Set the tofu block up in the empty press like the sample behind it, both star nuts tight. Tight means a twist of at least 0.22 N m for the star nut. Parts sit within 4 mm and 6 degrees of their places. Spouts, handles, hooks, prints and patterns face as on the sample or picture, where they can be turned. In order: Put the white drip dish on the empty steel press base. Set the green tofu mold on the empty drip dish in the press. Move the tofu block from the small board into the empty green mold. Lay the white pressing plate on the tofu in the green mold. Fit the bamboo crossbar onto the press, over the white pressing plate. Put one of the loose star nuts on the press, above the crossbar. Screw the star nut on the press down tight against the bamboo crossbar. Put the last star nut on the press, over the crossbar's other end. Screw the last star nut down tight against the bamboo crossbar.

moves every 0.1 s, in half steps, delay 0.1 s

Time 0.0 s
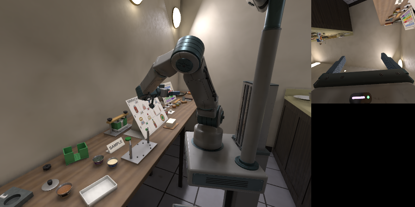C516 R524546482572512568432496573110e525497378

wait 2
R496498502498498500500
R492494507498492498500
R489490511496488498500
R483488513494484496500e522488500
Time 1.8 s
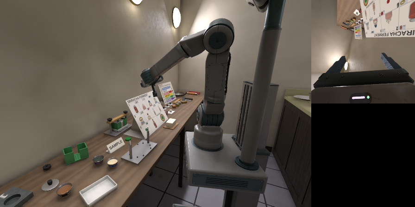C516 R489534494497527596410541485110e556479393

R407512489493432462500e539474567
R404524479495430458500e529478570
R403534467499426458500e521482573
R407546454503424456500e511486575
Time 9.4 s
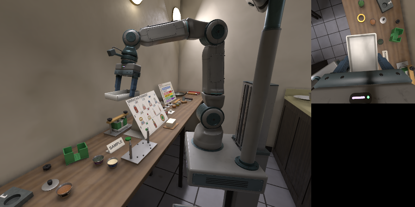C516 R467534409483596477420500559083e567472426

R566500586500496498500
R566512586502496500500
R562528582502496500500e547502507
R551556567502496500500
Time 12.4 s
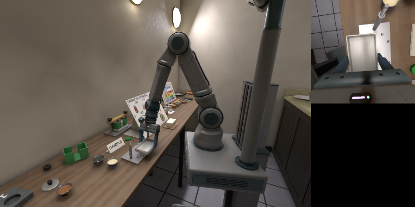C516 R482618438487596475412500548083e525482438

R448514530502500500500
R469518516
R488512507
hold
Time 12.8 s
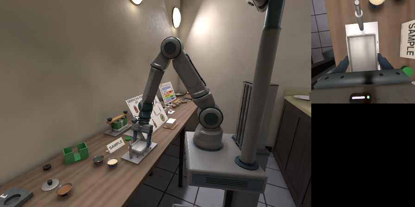C516 R475621443487596476412500548083e519486439

hold
hold
hold
R500504498
R500508498
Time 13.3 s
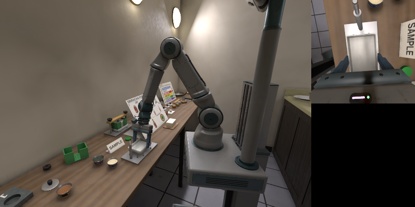C516 R475621443487596476412500548083e519486440

R500510500
R502510500
R502510500
R500510500
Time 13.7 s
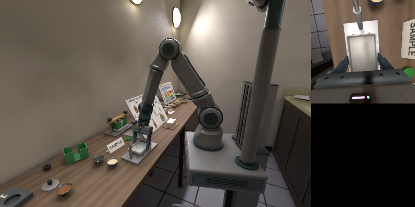C516 R475624443487596476412500548083e517487441

R500510500
R500508500
R500508500
R500508500
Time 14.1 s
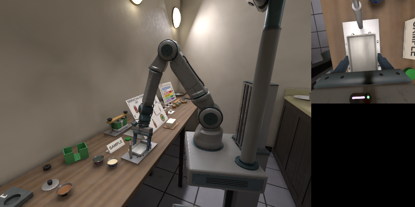C516 R475625443487596476412500548083e515489442

R500500500
hold
hold
hold
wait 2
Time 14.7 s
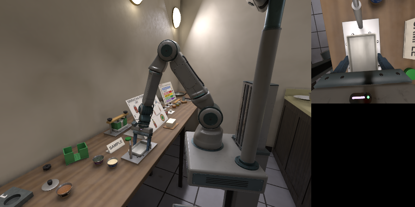C516 R475625443487596476412500548083e516489442

R500500500500500500511
hold
hold
hold
R500486500
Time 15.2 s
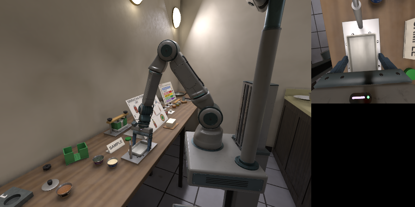C516 R475626443487596476412500548094e515489442

R498470500
R488448501500502500500
R472436504498504500500
R438448506498508502500
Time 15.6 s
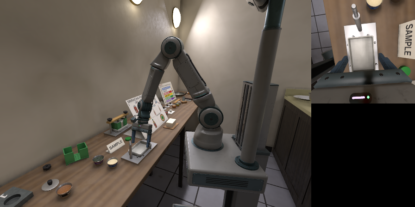C516 R472616443486596476413500549094e521484437

R409468510498514502500
R390482510498516500500
R388486510498516500500
R390486506498516502500e449534486
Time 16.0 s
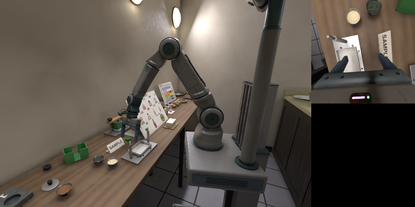C516 R452611445483596476418500558094e514488435

R396488497498516502500e453532481
R417492464498516502500e466522472
R437496436498518504500e479514463
R428496447498518504500
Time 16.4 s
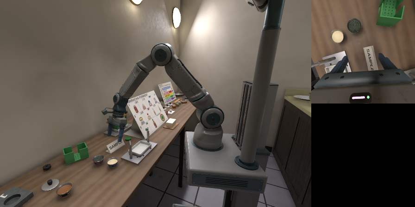C516 R433609439479595477426500567094e507493430

R404496477498516502500
R388498498498516502500
R390498498498516502500
R397496495498514504500
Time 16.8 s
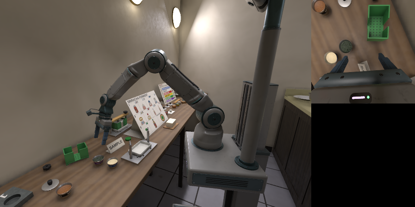C516 R412608436475595479434500575094e496503426

R408496499498514504500
R432498501498510502500
R456498499498506502500e477530492
R480498499e489516493
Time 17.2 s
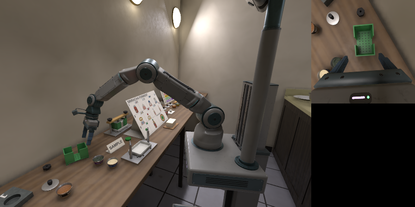C516 R397607435473594479440500580094e489513425

Re498504496
hold
hold
hold
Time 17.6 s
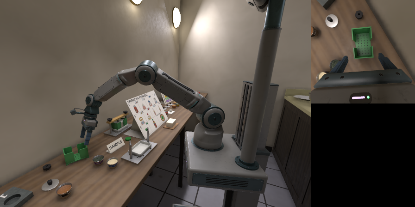C516 R396607435472594479440500580094e488513424

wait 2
R498508500
R496518498
R492532497502500500500
R490542495
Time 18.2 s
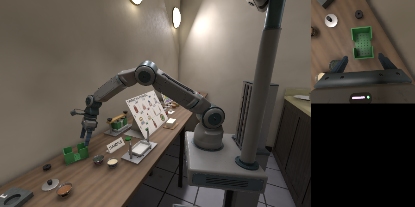C516 R396610435472594479440500580094e487515424

R487546491
R487542491
R491534493
R494524496
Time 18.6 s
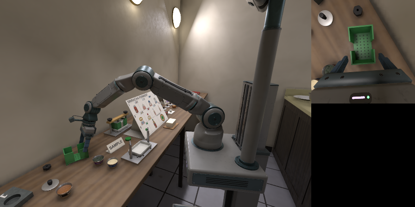C516 R393619433472594480440499580094e483521424

R496512498
hold
hold
R502500500500500500469
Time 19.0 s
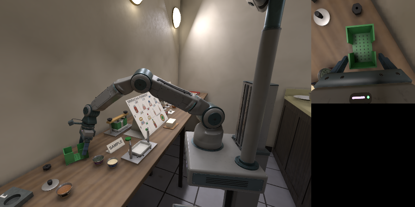C516 R392621433472594480440499580094e483523424

hold
hold
hold
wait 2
R500486500
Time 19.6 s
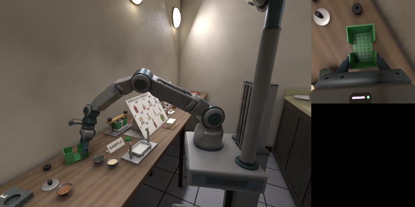C516 R393621433472594480440499580072e483522424

R500470500
R506446502
R514428503
R543424509500496500500
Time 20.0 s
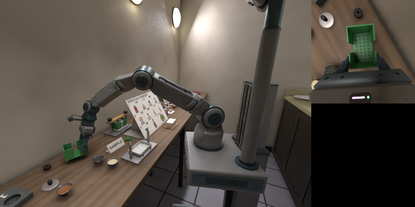C516 R394612433472594480440499580072e486517424

R569430513500492500500
R587438518500490500500e565418505
R594442519500490500500e569424505
R593446517500490500500
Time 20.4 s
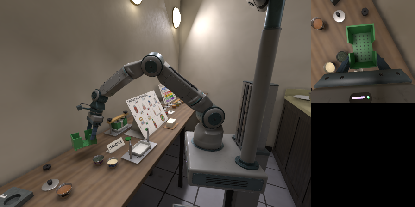C516 R410598436473594479436499576072e499500425

R595446517500490498500
R595446517500490498500
R595446517500490498500
R596446519500490500500
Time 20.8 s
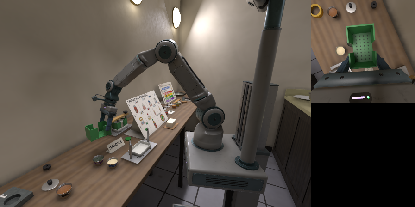C516 R430587440475594477430499572072e516487427

R596446519500490500500
R594446519500490498500
R593446517498490498500
R594446519498490498500
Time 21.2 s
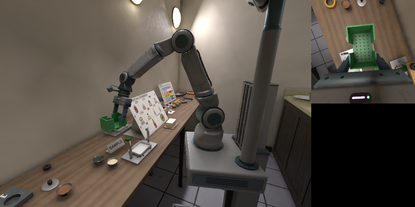C516 R449576443476594475426499567072e535478429

R596446519500490500500
R598454519500490500500
R597472517500488498500
R581518516500486498500
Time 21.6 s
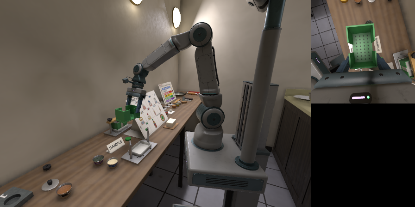C516 R470567447478594473421499561072e554473431

R557564512500486500500
R528594506500488500500
R512604503500488498500
R504608502500490498500
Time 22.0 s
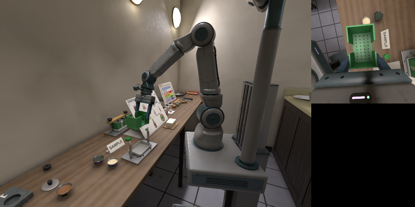C516 R478584449482594471415500553072e549474432

R500606500500492500500e408524509
R502600500500492500500
R502588500500494500500
R500564502
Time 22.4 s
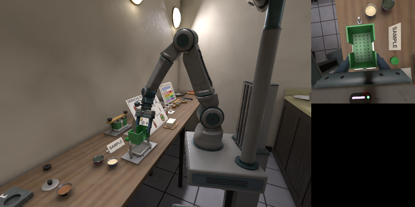C516 R478605449484594470412501548072e530480435

R500538500
R502516498
R502506500
R500500502500498500500
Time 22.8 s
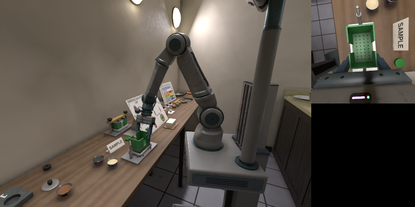C516 R478610449484594470412500548072e526482436

hold
hold
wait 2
R500502498
R500506498502502502500
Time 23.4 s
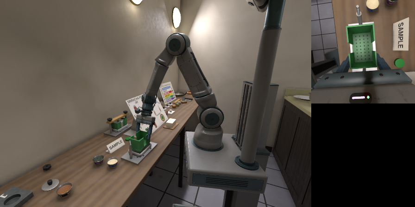C516 R478610449484594470412500547072e525482436

R502510500
R502510500
R500510500
R498510500
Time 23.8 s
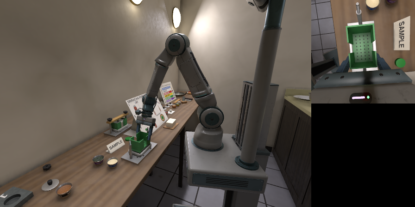C516 R478613449483594471412499548072e524483437

R500512500
R500512502
R500510502
R500510500
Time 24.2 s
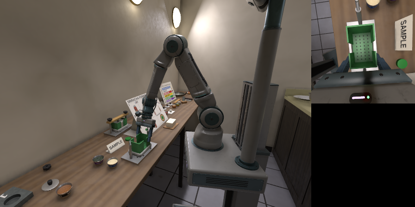C516 R478615449483594471412499548072e522484438

R500510498
R500512498
R500508500
R500500500
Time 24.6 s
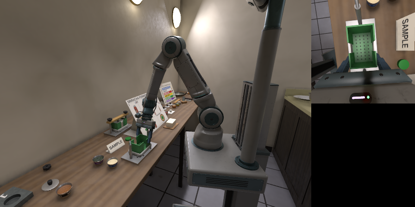C516 R478617448483594471412499548072e521485439

hold
hold
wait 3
R500500502500500500510
hold
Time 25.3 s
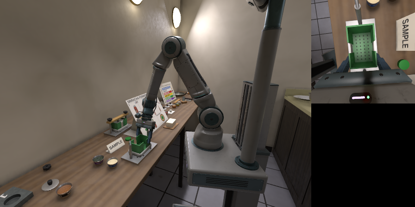C516 R478617448483594471412499548082e521485439

hold
hold
R502486500
R502468500
R502442502
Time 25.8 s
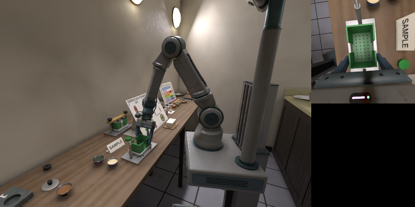C516 R478615449483594471412499548082e523483438

R505424510502500500500
R521424537504500498500
R539434563506498496497
R548446583508498495497
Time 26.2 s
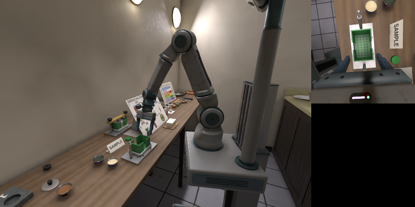C516 R481601453484595473412499548080e537477435

R553454591508498495500
R555458590508498495500
R557458592510498493496
R557462594510498493500
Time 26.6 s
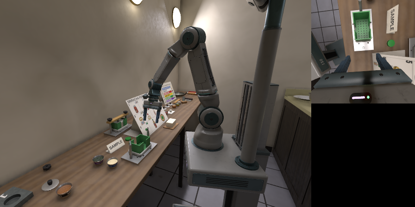C516 R492591472487597478412499547074e545475437

R557472596510498493500
R557490598510500495500
R557508598512500495500
R557530594512498495500e456518535
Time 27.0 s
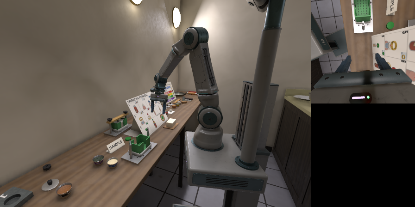C516 R505586492491598484411499546075e545476442

R555546590510498493500e447524544
R550556589510498493500e448530556
R550560587510498495500e454534563
R550562585510498495500
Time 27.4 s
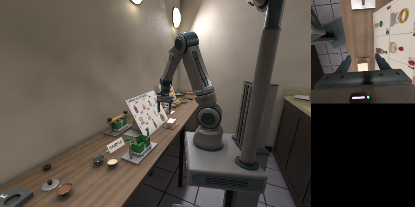C516 R516596511496600491410500545075e534482453

R550562583510500495500
R548558581510500495500
R545552573510498497500
R532538552508498497500
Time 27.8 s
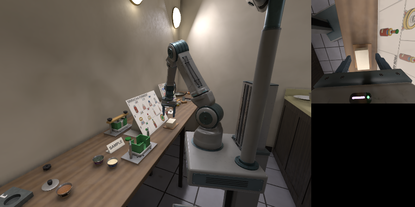C516 R526608529499600497410500544075e529490468

R518522533506500498500e508514531
R507510514
R504502506
hold
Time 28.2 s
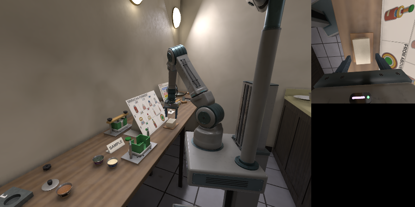C516 R530613535500600500410500543075e530492472

hold
hold
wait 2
R500512496500500500497
R499524492e505504512
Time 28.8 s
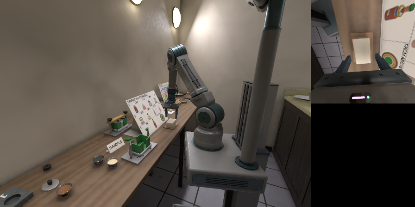C516 R530613535500600500410500543072e530492472

R499540490500500500497e510510523
R500548494e510514531
R500546496500498500497e508516531
R500534500e508514524
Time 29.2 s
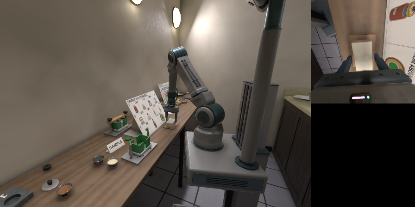C516 R530623533500600500410500543066e532495478

Re505508512
R500504500
hold
R500500500500500500497
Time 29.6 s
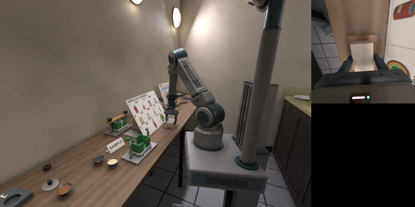C516 R530625533500600500410500543066e532496480

hold
R500500500500500500497
hold
R500500500500500500497
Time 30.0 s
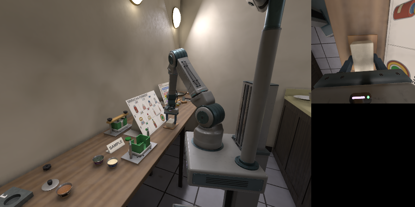C516 R530625533500600500410500543060e532496480

hold
R500500500500500500497
hold
hold
R500500500500500500497
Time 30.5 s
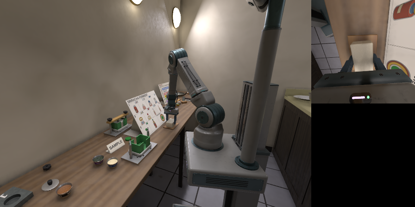C516 R530625533500600500410500543054e532496480

hold
hold
R500500500500500500497
hold
hold
R500500500500500500497
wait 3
R500500500500500500497
hold
hold
R500486500
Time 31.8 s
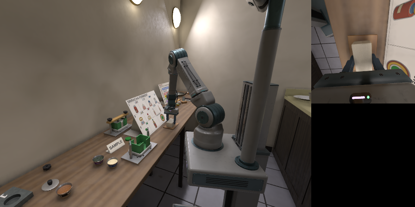C516 R530625533500600500410500543049e532496480

R500470498
R495444490
R488424479
R473418458
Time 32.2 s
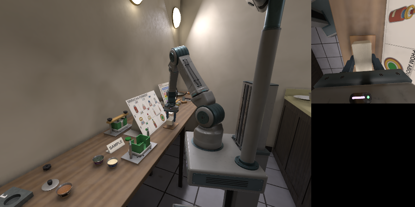C516 R529615531500600501410500543049e534490472

R461426437500502500500
R454432423
R454432421
R454432421
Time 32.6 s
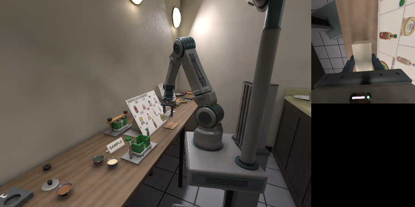C516 R520600517500600501410499543049e539481455

R452434423
R450440419500502500500
R450448415
R448458411
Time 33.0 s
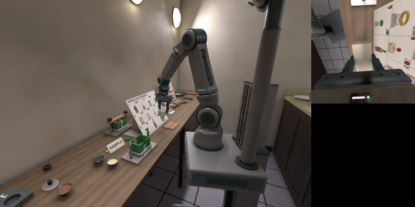C516 R510587500500600501410499544049e548475441

R445468410498502498500
R443482406
R441490406
R443496404
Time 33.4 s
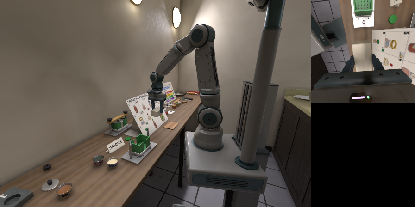C516 R498583480501600501411500545049e553473434

R443498404
R443500404500502500500
R441498406
R441498406
